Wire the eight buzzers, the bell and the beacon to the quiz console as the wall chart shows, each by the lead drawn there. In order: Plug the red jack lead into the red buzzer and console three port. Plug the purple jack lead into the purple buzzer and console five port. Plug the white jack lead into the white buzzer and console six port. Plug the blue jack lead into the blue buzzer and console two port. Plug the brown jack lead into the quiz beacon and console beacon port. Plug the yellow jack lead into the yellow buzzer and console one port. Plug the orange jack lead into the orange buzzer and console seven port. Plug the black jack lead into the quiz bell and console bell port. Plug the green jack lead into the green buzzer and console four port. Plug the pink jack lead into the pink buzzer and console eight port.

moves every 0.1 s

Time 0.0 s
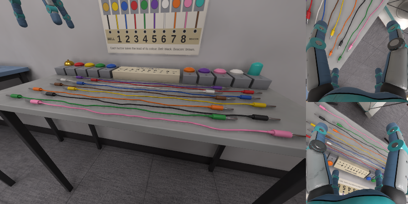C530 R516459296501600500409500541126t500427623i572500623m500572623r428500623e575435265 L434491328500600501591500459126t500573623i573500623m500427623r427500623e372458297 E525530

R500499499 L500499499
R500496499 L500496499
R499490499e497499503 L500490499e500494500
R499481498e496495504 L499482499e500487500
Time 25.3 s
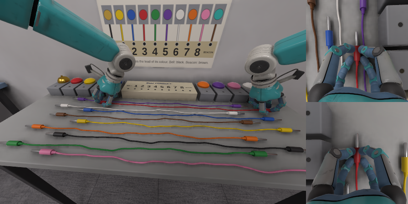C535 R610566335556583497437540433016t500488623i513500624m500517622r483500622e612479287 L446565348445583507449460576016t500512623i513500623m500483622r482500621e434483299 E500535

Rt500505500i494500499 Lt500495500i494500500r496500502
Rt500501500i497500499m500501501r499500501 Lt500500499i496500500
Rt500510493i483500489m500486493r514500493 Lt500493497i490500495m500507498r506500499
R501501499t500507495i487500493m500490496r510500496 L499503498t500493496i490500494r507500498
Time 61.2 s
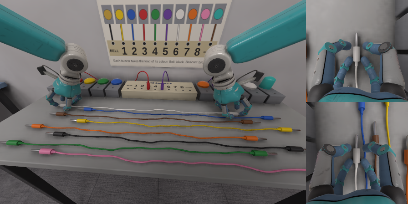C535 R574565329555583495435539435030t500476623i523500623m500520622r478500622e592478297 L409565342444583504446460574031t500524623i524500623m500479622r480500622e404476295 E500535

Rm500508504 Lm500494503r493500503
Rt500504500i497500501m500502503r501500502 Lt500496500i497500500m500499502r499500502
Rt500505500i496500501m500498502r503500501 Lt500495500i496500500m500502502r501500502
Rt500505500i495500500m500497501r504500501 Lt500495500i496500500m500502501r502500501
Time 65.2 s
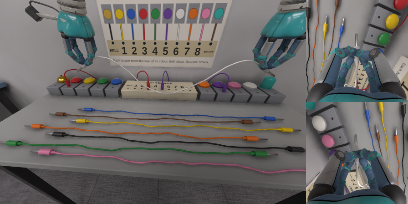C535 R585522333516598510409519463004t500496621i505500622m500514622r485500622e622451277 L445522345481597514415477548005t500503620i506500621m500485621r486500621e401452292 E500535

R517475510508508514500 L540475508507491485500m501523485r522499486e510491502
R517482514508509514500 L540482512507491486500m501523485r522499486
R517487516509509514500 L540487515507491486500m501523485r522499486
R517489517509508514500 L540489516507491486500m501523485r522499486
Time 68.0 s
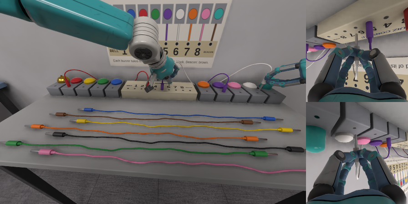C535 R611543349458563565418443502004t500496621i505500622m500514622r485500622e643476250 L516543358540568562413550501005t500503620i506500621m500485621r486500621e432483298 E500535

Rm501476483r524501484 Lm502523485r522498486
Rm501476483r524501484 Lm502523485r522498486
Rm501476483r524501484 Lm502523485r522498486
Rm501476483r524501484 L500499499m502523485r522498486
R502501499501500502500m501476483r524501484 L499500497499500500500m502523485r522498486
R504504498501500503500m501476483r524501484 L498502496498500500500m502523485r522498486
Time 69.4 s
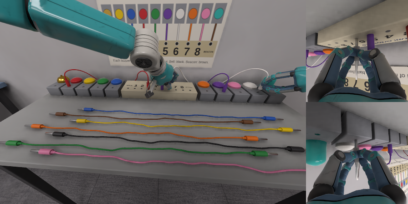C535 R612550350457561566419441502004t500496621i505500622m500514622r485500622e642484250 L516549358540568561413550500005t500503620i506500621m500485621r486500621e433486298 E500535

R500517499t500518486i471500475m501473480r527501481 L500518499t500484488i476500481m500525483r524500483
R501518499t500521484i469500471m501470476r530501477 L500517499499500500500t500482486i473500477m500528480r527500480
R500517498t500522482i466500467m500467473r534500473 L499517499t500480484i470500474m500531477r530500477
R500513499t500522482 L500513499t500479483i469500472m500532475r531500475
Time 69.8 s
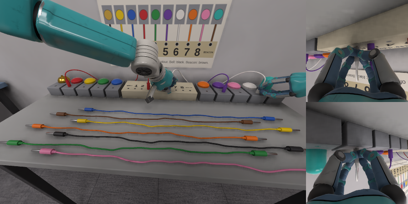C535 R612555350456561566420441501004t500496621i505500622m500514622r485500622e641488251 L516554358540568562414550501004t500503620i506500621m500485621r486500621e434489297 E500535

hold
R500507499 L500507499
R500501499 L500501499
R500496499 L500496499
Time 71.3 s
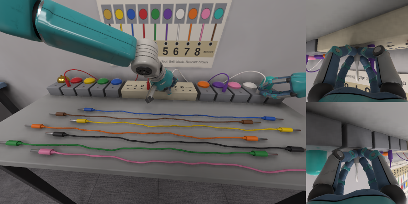C535 R612555349457562566419441502009t500493621i509500623m500516622r482500622e641487250 L516554357540569561413550500019t500514621i513500620m500482622r482500622e434489297 E500535

Rt500495500i504500499m500504500r496500500 Lt500514503m500490502r490500502
R500499500t500486501i514500500m500513500r487500500 Lt500508502m500494501r491500502
Rt500486502m500511501r485500501 Lt500507502i506500502m500499501
Rt500489502i511500501m500506501r492500501 Lt500508502i506500502m500501500r495500501
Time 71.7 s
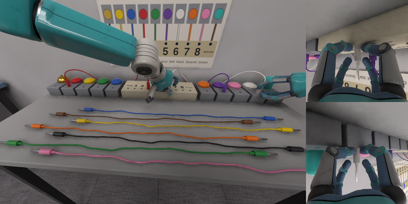C535 R612555350456561566419441502028t500484621i518500622m500526623r471500623e641488250 L516554357540569561414550500031t500520622i520500622m500475623r474500623e434489297 E500535

Rt500490502i509500501m500500501r500500501 Lt500508502i506500502
R501500499t500490502i507500501m500497500r505500500 L498501499t500508503i507500502
R503498496t500489502i507500501r506500500 L496498497t500508503r500500501
R506494491t500489503i501500500 L494493493t500509503i503500501r501500500
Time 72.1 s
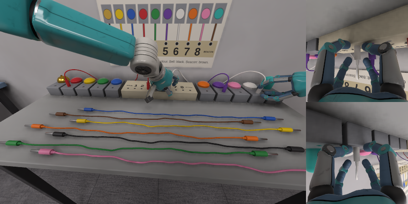C535 R612554349456561566419441502033t500478622i526500623m500524623r474500623e641487250 L515553356540569561413550500034t500523623i526500624m500476623r473500624e433489297 E500535

R509487484t500490503i499500500 L490486487i499500499
R512482480i498500500 L487480482i497500499r502500499
R511479481499499497500t500501500 L485478482499501503500t500497499r502500499
R508482483497497494500t500505499i499500500 L485481485497503505500t500495499r502500500e485476503
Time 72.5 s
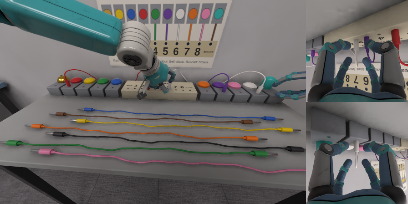C535 R617547341458564565418444502039t500471624i524500623m500524623r476500623e645480243 L510545350539571559412548501039t500528624i524500623m500476623r474500623e425484298 E500535

R503487490495494491500t500506499 L486488491495506509500r502500500e492471503
R499491493493492489500 L485492495494508512500t500497499e498471503
R496492495492492487500 L485495496494509513500e504473503
R497492496491492486500 L485496497493509514500e503476501
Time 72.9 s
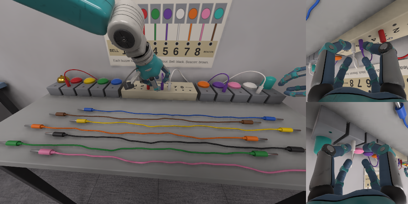C535 R617544338463577553409459497034t500476623i524500623m500524623r476500623e645470245 L503543347532581549406532508035t500524623i524500623m500476623r476500623e423472299 E500535

R496493496491492486500 L484495497493509514500e505480501
R495494496492492486500 L481495497493509514500
R493495494492492486500 L476495496493509514500
R491494493491492486500 L471495494493509514500
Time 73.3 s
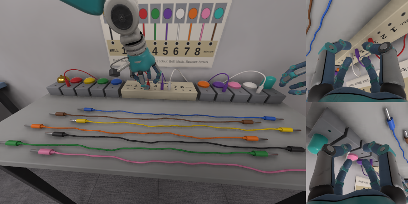C535 R615542336475589539403478490034t500476623i524500623m500524623r476500623e643465249 L494542345519591536403513519035t500524623i524500623m500476623r476500623e423464299 E500535

R491495492491492486500 L467496493493508514500
R491496491492491486500 L465496493493508513500
R490496491492491486500e493493514 L465495494493509513500
R490496491491492485500 L464495494493509514500
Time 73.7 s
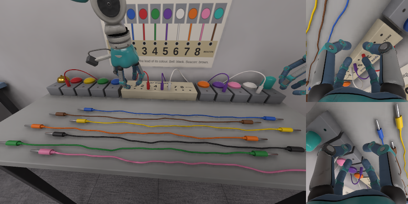C535 R611541332491596525402497479034t500476623i524500623m500524623r476500623e640463254 L478541342504597525405497531035t500524623i524500623m500476623r476500623e418460298 E500535

R490495491491492486500 L464496493493509514500
R490496490492492486500 L465497493493509514500e494492498
R489496491492491486500 L465496493493509514500e496490498
R489496491492492486500 L465495493493509514500
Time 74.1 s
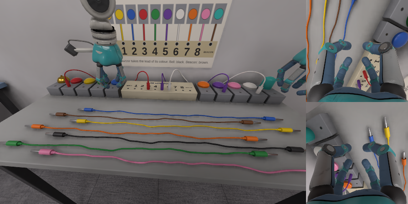C535 R607540328510599513407514466034t500476623i524500623m500524623r476500623e637462261 L463540339487598515412482544035t500524623i524500623m500476623r476500623e415456297 E500535

R490497491491492486500 L464496493493509514500
R490497491491492486500 L464496493493509514500
R490498491492491486500 L466497493494509514500
R491500491492491486500 L468500494494509514500
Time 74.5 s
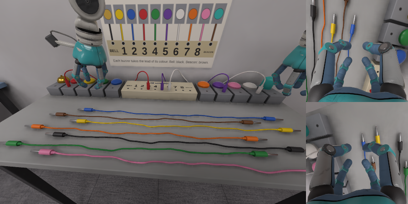C535 R603539324530595504417528452034t500476623i524500623m500524623r476500623e632462269 L447539336468594508425469558035t500524623i524500623m500476623r476500623e411454296 E500535

R492507492491492486500 L473507495493509514500
R493515495492492486500 L480516496493508514500
R495524497492492487500 L487524497494508513500e519517507
R497528497493493488500 L491528497494507512500e520519506
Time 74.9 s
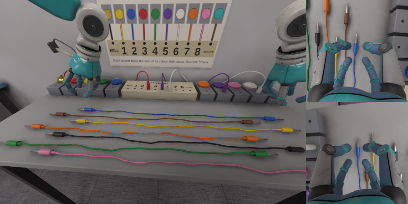C535 R602547322549587497430537439034t500476623i524500623m500524623r476500623e624466278 L438547335451587504439463570035t500524623i524500623m500476623r476500623e415458297 E500535

R498528497495495491500 L494527497496506509500
R498523497497497494500 L495523498498504506500
R499516498498498497500 L496516499499502503500
R499509499 L498509499
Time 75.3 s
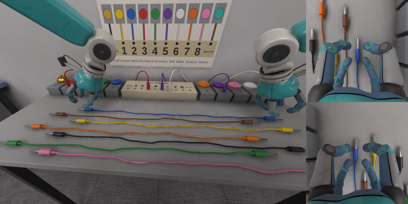C535 R601556321556583495436539434034t500476623i524500623m500524623r476500623e619474282 L436556334444583503446461574035t500524623i524500623m500476623r476500623e421466299 E500535

R500504499 L500504499
hold
hold
R500499499
R500502500500501500500 L500501500
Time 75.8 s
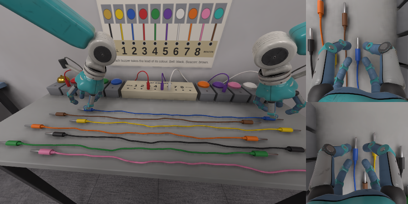C535 R601557321555583496436539434034t500476623i524500623m500524623r476500623e618475283 L436557334444583503446461574035t500524623i524500623m500476623r476500623e421467299 E500535

R501506501500502500500 L501505500
R501511501501502500500 L502510500
R501514501501502500500 L502513501
R501514501500502500500 L501513500
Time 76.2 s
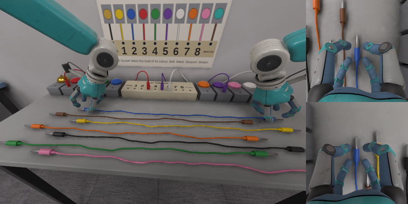C535 R601562322555583494434540436034t500476623i524500623m500524623r476500623e617478283 L437561335445583503446461574035t500524623i524500623m500476623r476500623e422471299 E500535

R501511500 L501511499
R500508499 L500508499
R500506499 L500505499
Rm500502501 L500504499500501500500
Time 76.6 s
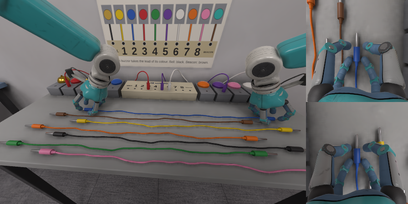C535 R602565323555583494433540437031t500476623i524500623m500521622r479500622e616480284 L437565335444583504446460574032t500524623i524500623m500479622r479500622e423474300 E500535

Rm500504502r496500502 Lm500497501r497500501
Lm500496502r495500502
Rm500506503r494500503 Lm500495502
Rt500504500i496500500m500501502r499500502 Lt500496500i496500500m500500502r500500502
Rt500505500i495500500m500499502r501500502 Lt500495500i495500500m500501502r502500502
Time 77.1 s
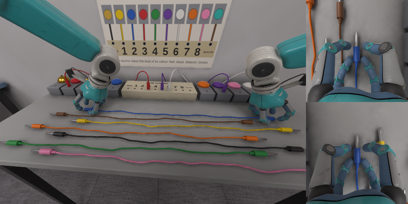C535 R601565323555583494433540437029t500477623i523500623m500520622r480500622e616480284 L437565335445583504446460574030t500523623i523500623m500480622r480500622e423474300 E500535

Rt500505500i495500500m500498502r502500502 Li495500500m500502501r502500501
Rt500505500i495500500m500498501r502500501 L499503499t500495500i495500500m500503501r503500501
Rt500505500i495500500m500504501r497500501 Lt500495500i495500500m500497501r498500501
Rt500505500i495500500r496500501 Lt500495500i495500500m500497501
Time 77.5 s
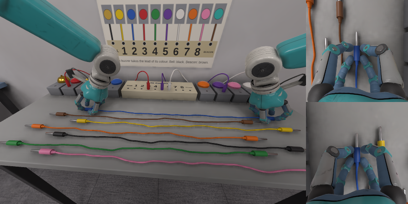C535 R601565323555583494433540437020t500484623i518500623m500517622r483500622e616480284 L437565335445583504446460575021t500517623i517500623m500483622r483500623e423474300 E500535

Rt500505500i494500500 Lt500495500i495500500
Rt500505500i494500500 Lt500495500i495500500
Rt500505500i494500500 Lt500495500i494500500
Rt500505500i494500500 Lt500495500i494500500
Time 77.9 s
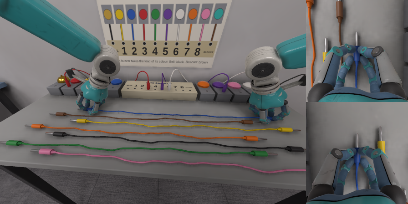C535 R601566323555583494433540437015t500489624i512500624m500517621r483500622e616481284 L437565335445583504446460575015t500511623i512500624m500483622r483500622e423474299 E500535

Rt500502499i497500499m500502501r499500501
Rt500506496i490500494m500494498r507500498 Lt500495496i490500494m500507497r508500497
L499502499t500495496
R501498499 L499498499
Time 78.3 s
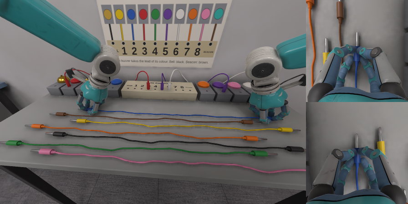C535 R602566323555583494433540437013t500491623i511500624m500517621r484500622e616481284 L437565335444583504446460575012t500509622i511500624m500483622r484500622e423474299 E500535

R500492499r505500498 L501492499t500497498m500506498
R498484500 L502483500m500507497r508500496e499485500
R497477500t500504498i494500497m500493497r506501497 L503477499t500496498i493500496
R496476499i493500496m500492497r508501496 L504476499i492500496m500509497r510500496
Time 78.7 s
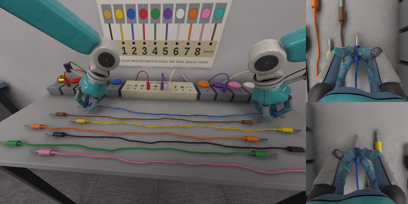C535 R601560323555583494433540437010t500493621i507500621m500517621r484500622e617477284 L438559335445583504446461575010t500507621i507500621m500483622r484500622e423469299 E500535

R495478499t500505497i491500495m500491496r509501495e499486502 L504479499t500495497i490500495m500510496r511500495
R497486500t500506496i490500494m500490495r510501495 L502486499t500494497i489500494m500511495r512500494
Ri489500494m500489495r511501495 Li489500493m500512493r513500493
Rt500507496i488500493m500488494r512501494 L500499499t500493496i488500492m500513493r514500492
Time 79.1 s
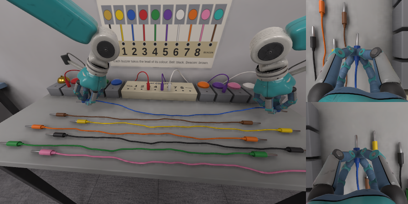C535 R600555323555583494434539437009t500494621i506500621m500516621r484500621e617474284 L439554335445583504446461575008t500506621i506500621m500484622r484500622e422465299 E500535

Rt500508496i487500492m500487494r513501494 Lt500492495i486500491m500514492r515500491
Rt500508495i486500491m500486493r514501492 Lm500515492r516500491
Rt500509494i485500490m500485492r515501491 Lt500491494i484500489m500516491r517500490
R498497500t500510494i484500489m500484491r517501491 L500496499500499499500t500490494i483500489m500517491r518500490
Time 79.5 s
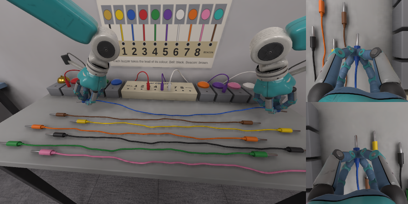C535 R600555323555583494433539437008t500494621i506500621m500515621r485500621e617474284 L439554335445583504446461575008t500505620i506500621m500485621r485500622e422465299 E500535

R493492501502501502500t500510493i483500488m500483490r517501490 L501492500501498498500i482500488m500518490r520500489
R486485502503503504500t500511493i482500487m500482489r518501489 L501486501502497496500t500489493i481500487m500519489r521500488
R479477504505505507500t500512492i481500486m500481488r519501488 L501478502503496493500t500488492i480500486m500520488r522500487
R471471505506507509500i480500486m500480489r520501488 L502471504504494490500i479500485m500521487r523500486
